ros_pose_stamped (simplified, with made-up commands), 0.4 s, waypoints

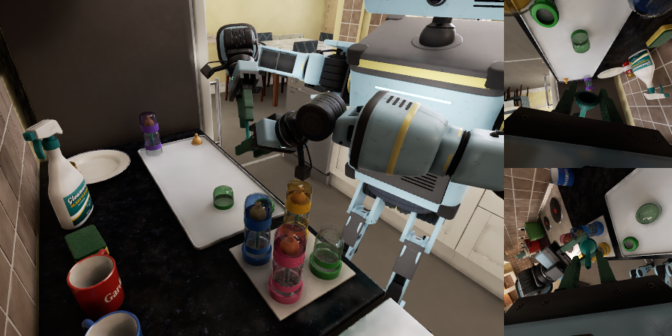R 431 -250 260, 42 58 -70, -27 -66 -70, 30. L 464 -208 204, 7 -79 -60, 90 -21 37, 41. Base. Camera 881 215 516, -61 -60 -52, -71 71 1
right_pose: {position: {x: 0.4314, y: -0.2500, z: 0.2601}, orientation: {x: -0.898, y: 0.209, z: -0.152, w: 0.355}}
right_gripper: {position: 0.0299}
left_pose: {position: {x: 0.4640, y: -0.2075, z: 0.2044}, orientation: {x: 0.747, y: 0.494, z: -0.212, w: 0.391}}
left_gripper: {position: 0.0414}
base: {forward: 0.0000, left: 0.0000, turn_left: 0.000}

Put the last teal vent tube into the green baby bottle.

right_pose: {position: {x: 0.4164, y: -0.2717, z: 0.2837}, orientation: {x: -0.899, y: 0.213, z: -0.151, w: 0.352}}
right_gripper: {position: 0.0339}
left_pose: {position: {x: 0.4639, y: -0.2075, z: 0.2046}, orientation: {x: 0.747, y: 0.494, z: -0.212, w: 0.391}}
left_gripper: {position: 0.0378}
